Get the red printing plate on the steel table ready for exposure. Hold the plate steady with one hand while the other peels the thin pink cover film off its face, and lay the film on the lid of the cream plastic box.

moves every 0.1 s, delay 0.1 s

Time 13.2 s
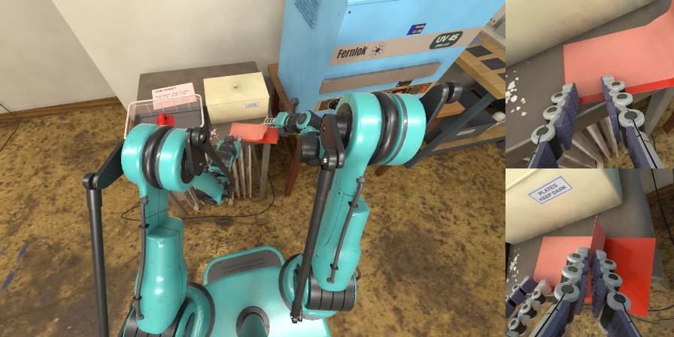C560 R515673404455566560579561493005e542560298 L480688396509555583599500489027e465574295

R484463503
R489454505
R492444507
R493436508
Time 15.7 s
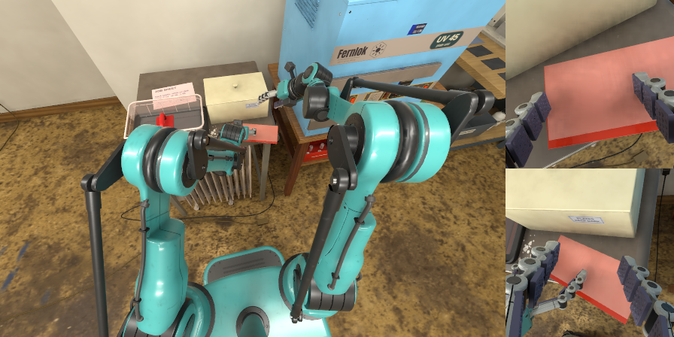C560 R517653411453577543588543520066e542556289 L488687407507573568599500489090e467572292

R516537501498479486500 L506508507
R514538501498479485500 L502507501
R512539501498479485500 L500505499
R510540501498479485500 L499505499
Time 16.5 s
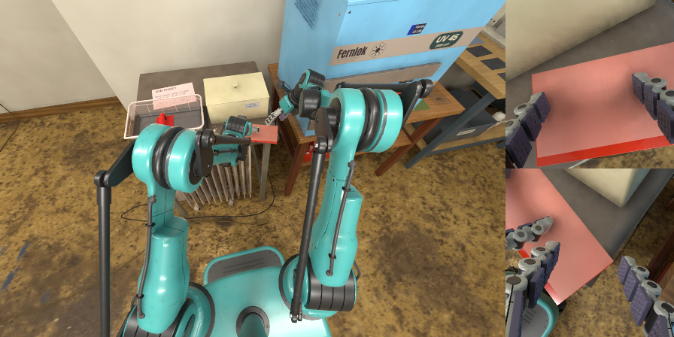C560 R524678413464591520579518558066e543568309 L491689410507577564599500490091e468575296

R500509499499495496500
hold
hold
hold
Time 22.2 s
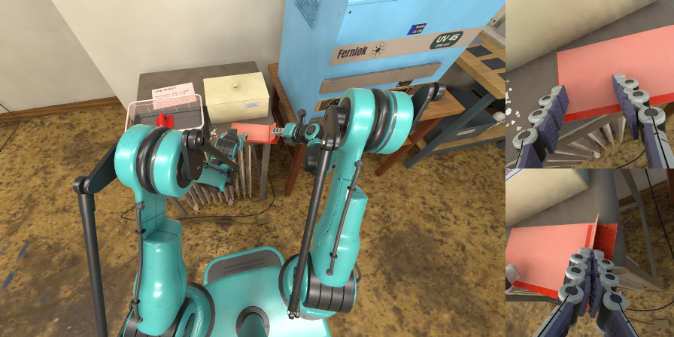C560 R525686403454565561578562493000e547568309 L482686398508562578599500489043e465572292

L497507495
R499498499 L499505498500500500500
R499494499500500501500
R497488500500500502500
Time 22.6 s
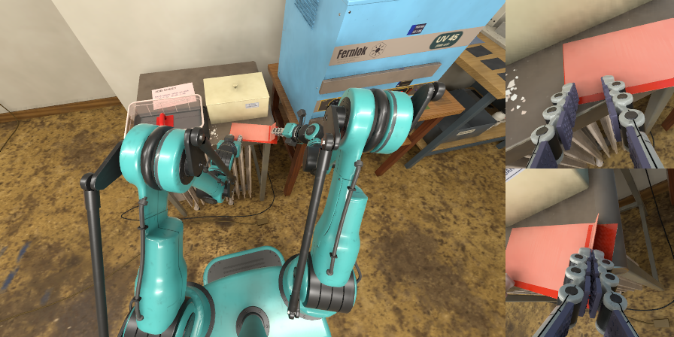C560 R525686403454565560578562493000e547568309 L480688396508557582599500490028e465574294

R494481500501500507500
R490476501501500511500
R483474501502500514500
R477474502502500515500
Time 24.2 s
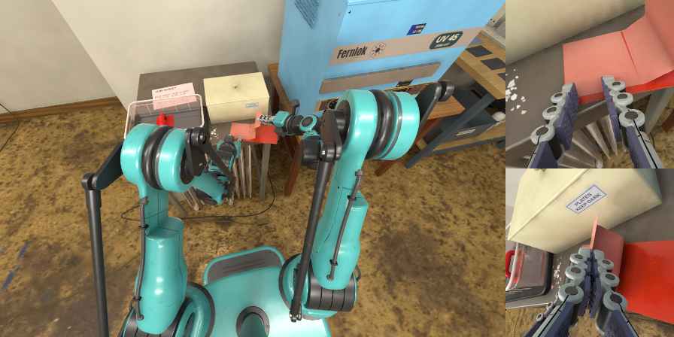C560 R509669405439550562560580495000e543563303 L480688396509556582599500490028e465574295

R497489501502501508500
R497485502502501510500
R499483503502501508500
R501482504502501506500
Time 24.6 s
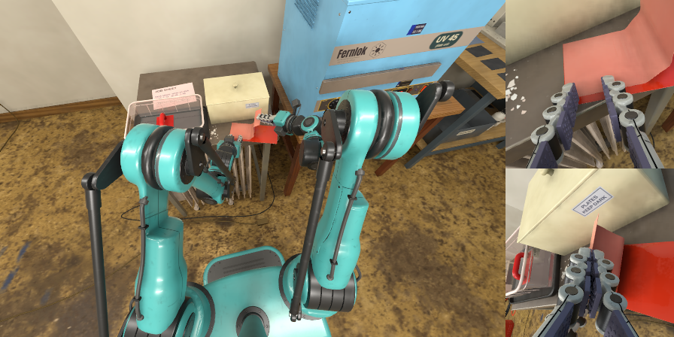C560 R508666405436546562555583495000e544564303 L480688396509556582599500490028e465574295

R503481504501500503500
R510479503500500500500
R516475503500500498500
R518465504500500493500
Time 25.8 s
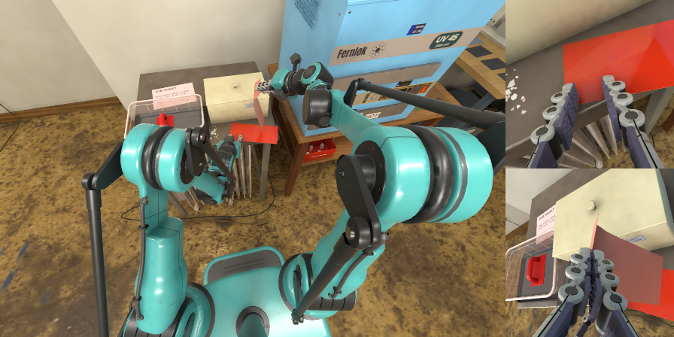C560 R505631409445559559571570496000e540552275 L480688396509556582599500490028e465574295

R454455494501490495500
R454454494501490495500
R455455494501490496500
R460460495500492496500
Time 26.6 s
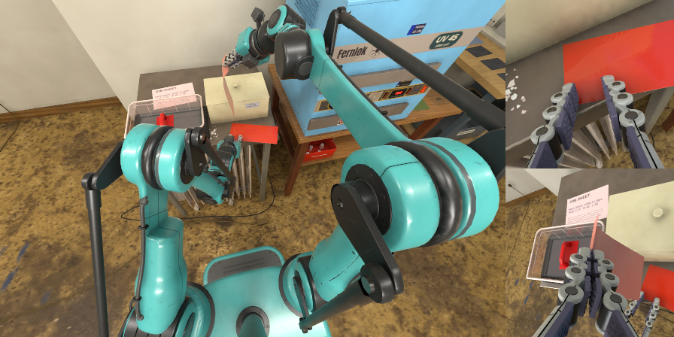C560 R480606405442565549578562510000e538551270 L480688396509556582599500490028e466574295

hold
hold
hold
R495499508500499499500 L499498500498500500510
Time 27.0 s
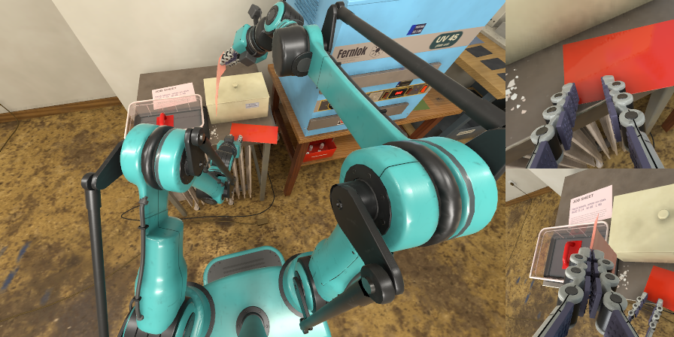C560 R479605405441565548578562511000e538551270 L480688396509556582599500490028e465574295

R491499518 L501492502497500501540
R485499530 L511491511493500501540
R481499537 L523493521488500501540
R479499541 L532498529484500502540
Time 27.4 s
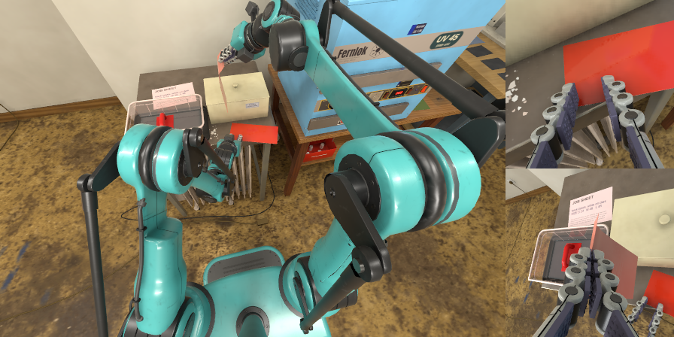C560 R477605409441565548578561512000e537552274 L481687396508558581599500490028e466572293

R480501542 L536503531483500502540
R491510532 L532506529484500502540
R506521520 L527508523487500501540
R521531510 L517509514492500501540
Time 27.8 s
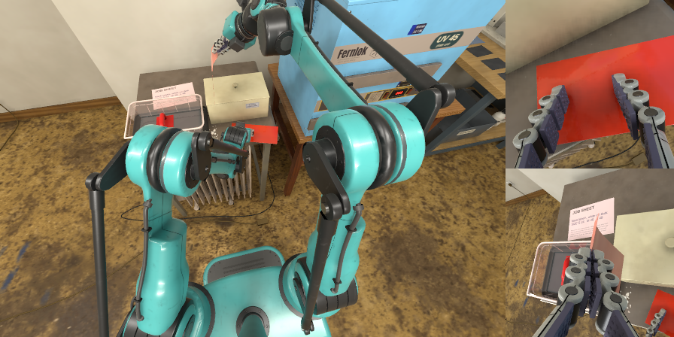C560 R471606422441566547578561512000e533556287 L491688405507572569599500490063e469573293

R529538507 L510512507496500500537
R533542509 L504512504
R535544510 L501512503499498499500
R535543510 L495508501499495499500
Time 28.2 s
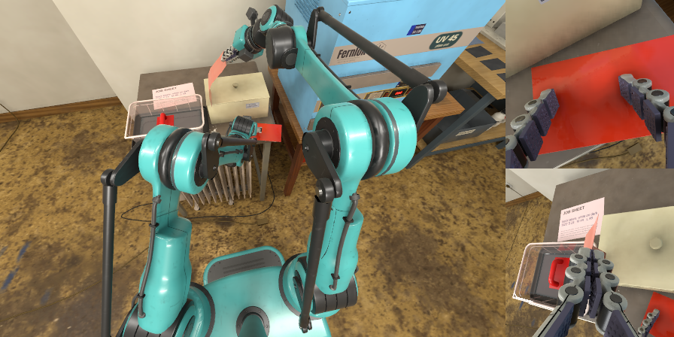C560 R478617426441565548578562512000e534558292 L495689410506576564599501490084e471576296

R535541506 L491501500500492499500
R535541506 L486500501500488499500
R534542507 L484501503500485500500
R534543508 L482501503500483500500
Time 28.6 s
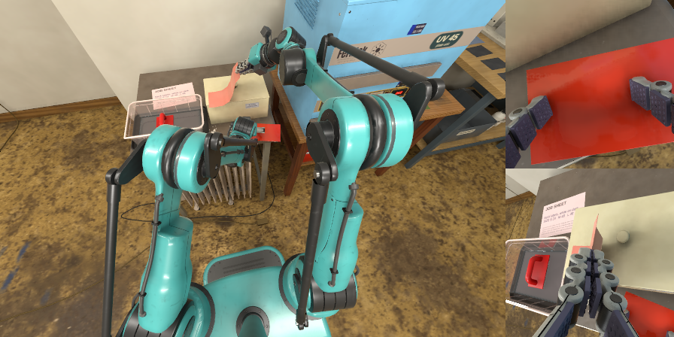C560 R490631429441565548578562512000e537560296 L494691410502577564600500496104e472577296

R534542507 L482501503500482500500
R531538506 L483501502501483500500
R528533505 L484501502501485501500
R524529505 L487500501501489501500
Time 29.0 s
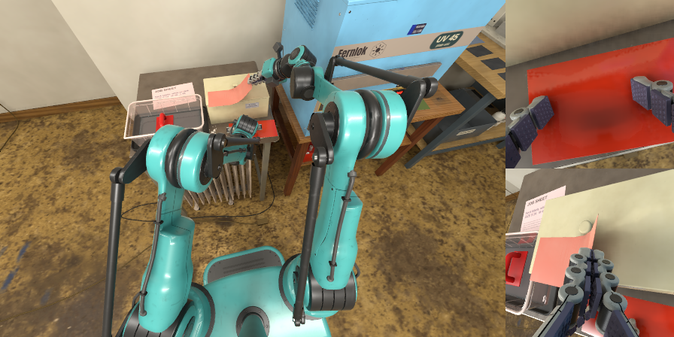C560 R500644431441565548578562512000e539564303 L489691411491577563599500514104e472578297

R520525503 L490501501500492501500
R513517502
L496501500500497500500
hold
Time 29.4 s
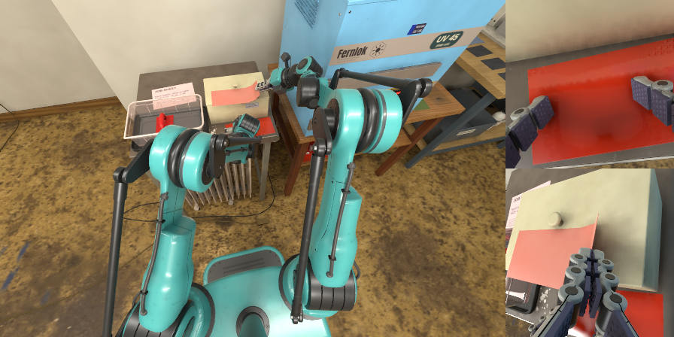C560 R507653433441565548578562512000e542567308 L486691411485577562597500524104e473579297

hold
hold
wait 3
R499498499
hold
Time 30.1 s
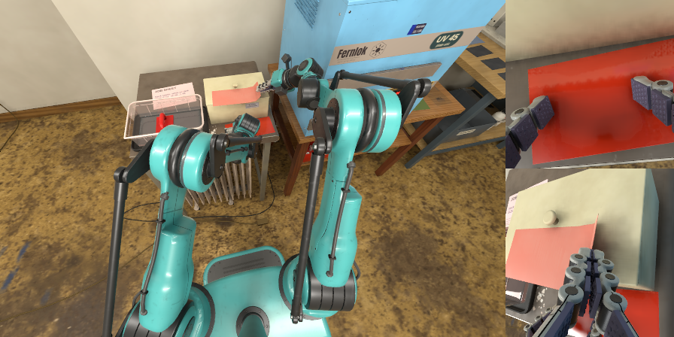C560 R508654433441565548578561512000e542567308 L486691412484577562597500525104e473579298

hold
R497497498500500500510 L498494499500500501507
R496496498 L498486499
R497493497 L499477498
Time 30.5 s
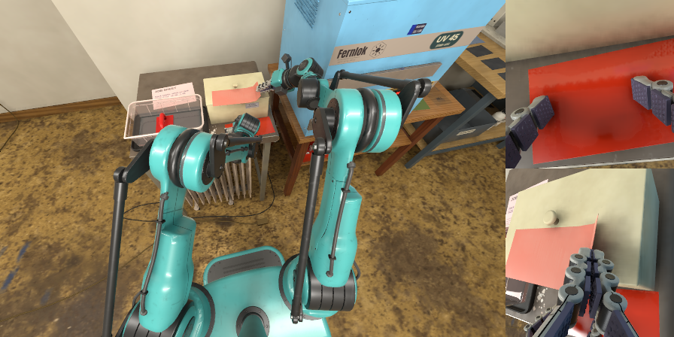C560 R508654433441565548578562512000e542567308 L486690411484577561597500525104e473579297

R500490495 L500469495
R506486491 L501461488
R513483486500500500534 L502457481
R523477477 L504456473
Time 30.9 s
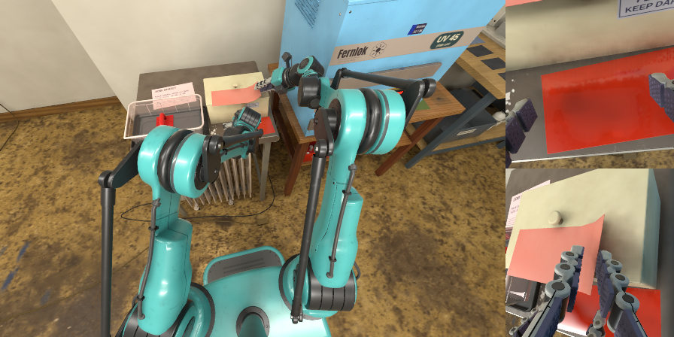C560 R508652431441565548578562512019e542566306 L486681410484577561597501525114e472574293

R530473467 L505460468
R530471454 L505467467
R523472446 L505475470
R513480456 L503484480
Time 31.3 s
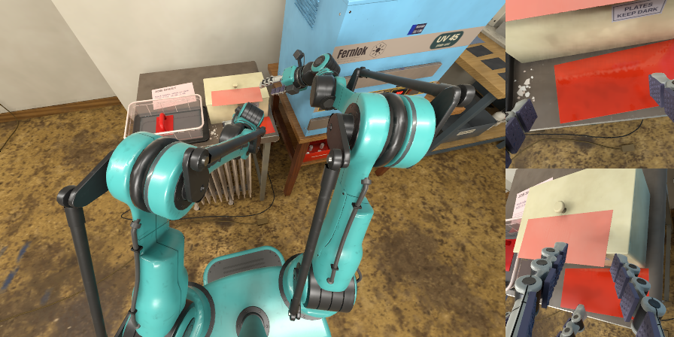C560 R517644421441565548578562512050e544560297 L488669400483577561597501525114e470565282

R506489473 L501491489
hold
hold
hold
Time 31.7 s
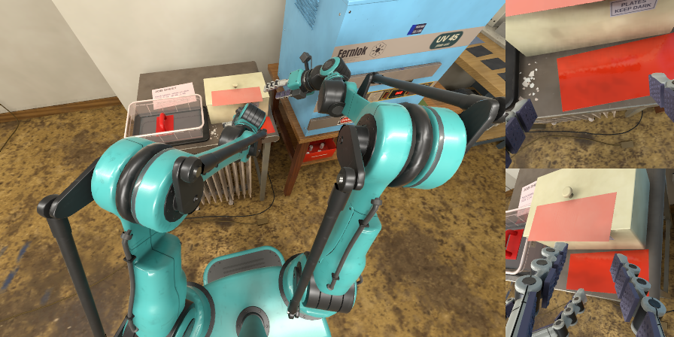C560 R520640413441565548578562512050e545556287 L488667397483577561597501525114e469562277

hold
R499497498
hold
R499497498
hold
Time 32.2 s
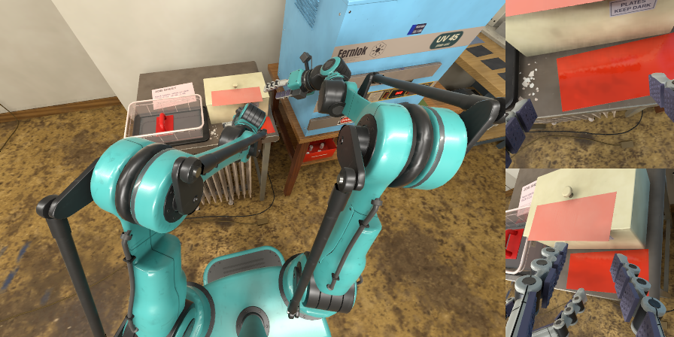C560 R520640413441565548578562512050e545556287 L488667397483577561597501525114e469562277

hold
hold
hold
hold
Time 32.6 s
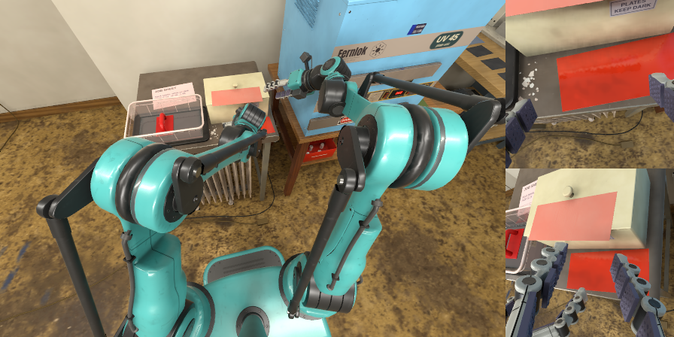C560 R520640412441565548578562512050e545556287 L488667397483577561597501525114e469562277

hold
hold
hold
hold
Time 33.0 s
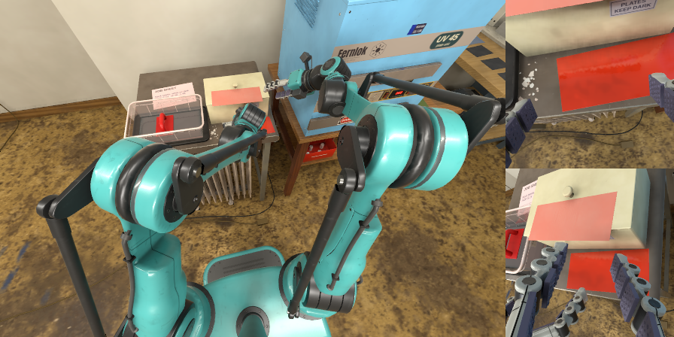C560 R520640412441565548578562512050e545556287 L488667397483577561597501525114e469562277

hold
hold
hold
hold
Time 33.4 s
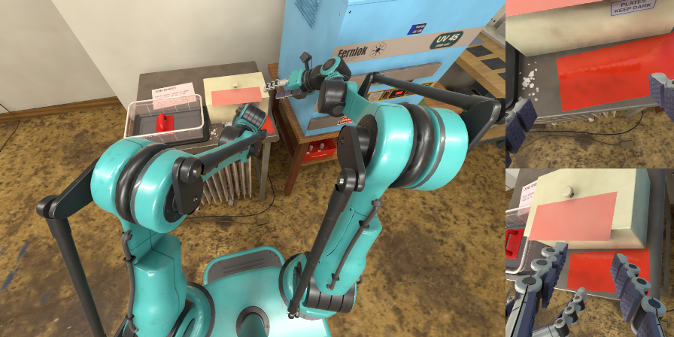C560 R520640412441565548578562512050e545556287 L488667397483577561597501525114e469562277

done
